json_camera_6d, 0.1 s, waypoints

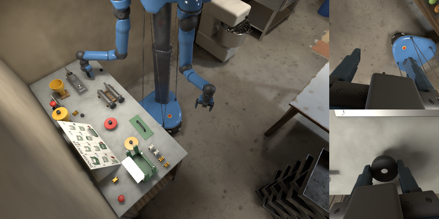R -666 -316 1705, -1 51 86, -80 -53 30, 52. L 284 -13 1413, -1 51 86, -97 -23 12, 94. Base. Camera 1380, 1 -51 -86
{"right": {"position": [-0.666, -0.316, 1.705], "rotation": [-0.606, 0.682, -0.409, -0.795, -0.527, 0.299], "gripper": 0.052}, "left": {"position": [0.284, -0.013, 1.413], "rotation": [-0.257, 0.829, -0.496, -0.966, -0.226, 0.122], "gripper": 0.094}, "base": [0.000, 0.000, 0.000]}

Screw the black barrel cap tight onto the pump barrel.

{"right": {"position": [-0.705, -0.345, 1.617], "rotation": [0.197, 0.843, -0.501, -0.980, 0.162, -0.113], "gripper": 0.043}, "left": {"position": [0.284, -0.013, 1.412], "rotation": [-0.257, 0.829, -0.496, -0.966, -0.226, 0.122], "gripper": 0.094}, "base": [0.000, 0.000, 0.000]}
